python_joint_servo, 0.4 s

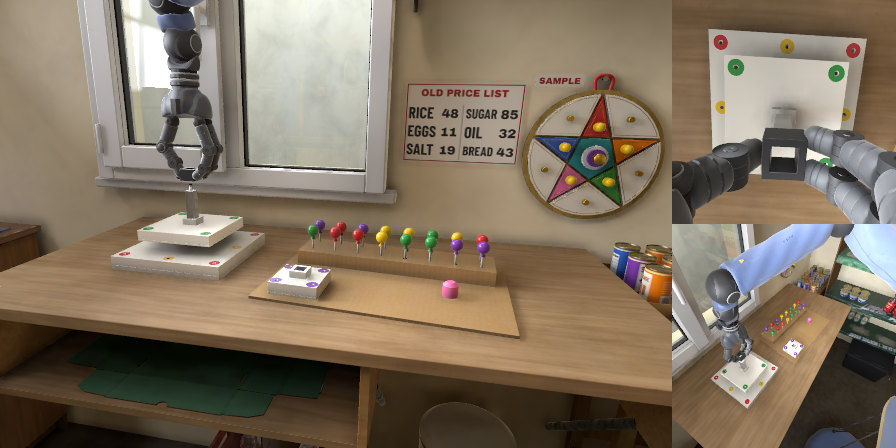R joints 112 18 -114 97 -70 19 -100, 774 -2 1054, -1 0 -100, -3 -100 0, 28, tips 0 -26 176, 15 25 178, -15 25 177. Torso joints 740. Base. Camera -104 -498 1196, 95 17 -26, 19 -98 2
arm.servo_j([1.951, 0.306, -1.988, 1.698, -1.230, 0.326, -1.738])
arm.gripper.move(0.028)
arm.move_thumb(0.000, -0.026, 0.176)
arm.move_index(0.015, 0.025, 0.178)
arm.move_middle(-0.015, 0.025, 0.177)
torso.move(0.740)
base.move(0.000, 0.000, 0.000)

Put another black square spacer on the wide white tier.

arm.servo_j([1.946, 0.303, -1.991, 1.706, -1.223, 0.305, -1.734])
arm.gripper.move(0.014)
arm.move_thumb(0.000, -0.006, 0.168)
arm.move_index(0.015, 0.010, 0.172)
arm.move_middle(-0.015, 0.009, 0.172)
base.move(0.000, 0.000, -0.001)
